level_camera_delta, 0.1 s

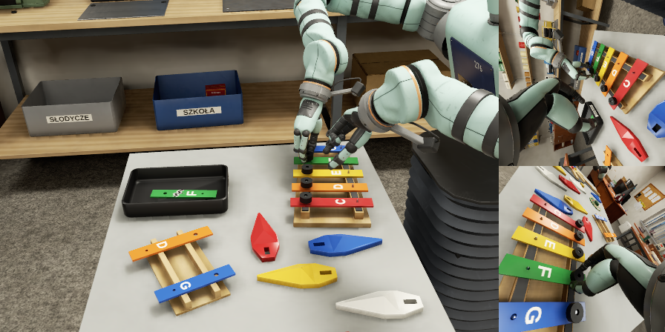R 100 549 943, 1 100 1, -55 1 -83, 9, tips 11 23 104, 13 53 105, 5 37 56. L 120 444 758, -57 82 -2, 5 0 -100, 23, tips 12 -15 104, 13 -64 105, 6 -37 62. Camera 1395, -2 52 86, 100 4 0

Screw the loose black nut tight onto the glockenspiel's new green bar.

R499500500501554501491t503508499i501492497m500500498 L500500500500500500501t500500500m500500499
